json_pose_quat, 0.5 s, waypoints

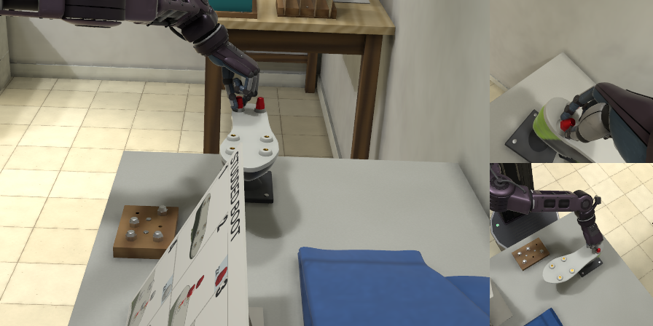R 594 43 966, 0 0 -100, 100 1 0, 0, tips 4 31 105, 21 47 105, 5 37 60, -8 33 54, -18 33 48. Base. Camera 583 -1344 1499, 2 90 -43, 100 0 4
{"arm": {"position": [0.594, 0.043, 0.966], "rotation": [0.000, 0.704, 0.710, -0.001], "gripper": 0.000, "thumb": [0.004, 0.031, 0.105], "index": [0.021, 0.047, 0.105], "middle": [0.005, 0.037, 0.060], "ring": [-0.008, 0.033, 0.054], "little": [-0.018, 0.033, 0.048]}, "base": [0.000, 0.000, 0.000]}

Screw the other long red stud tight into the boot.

{"arm": {"position": [0.594, 0.042, 0.966], "thumb": [0.017, 0.042, 0.101], "index": [0.017, 0.036, 0.101], "little": [-0.017, 0.033, 0.048]}}
